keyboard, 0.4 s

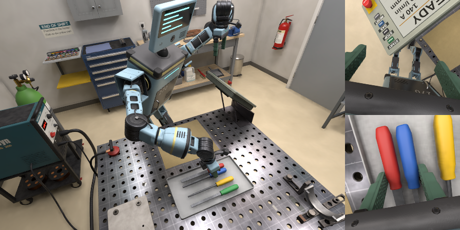R 143 782 499, 24 97 8, 35 -1 -94, 49. L 244 358 1007, 0 100 0, -54 0 -84, 110. Base. Camera 807, -5 63 78, 100 8 0

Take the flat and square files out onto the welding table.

R> x18
